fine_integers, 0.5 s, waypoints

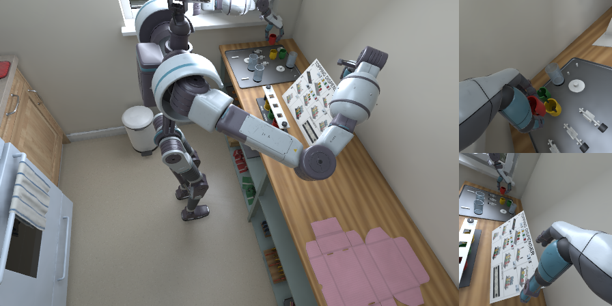R 723 -194 1229, 1 -1 -100, 64 77 0, 119, tips 21 -14 152, 30 130 154, 6 130 155. L 773 558 993, 1 1 -100, -94 33 -1, 42, tips 22 -26 153, 30 -88 154, 5 -88 154. Base. Camera -134 -870 2012, 24 51 -83, 94 -34 7
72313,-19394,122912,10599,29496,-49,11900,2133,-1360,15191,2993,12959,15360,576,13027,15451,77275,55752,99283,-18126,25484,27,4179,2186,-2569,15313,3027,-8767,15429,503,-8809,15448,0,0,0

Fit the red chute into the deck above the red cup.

72357,-19406,122977,10600,29481,-50,11900,2124,-1353,15192,2996,12954,15362,572,13022,15453,71206,40075,103034,-17986,25701,20,2691,2268,-4259,14996,2982,-7812,15235,549,-8073,15231,-3,-4,0
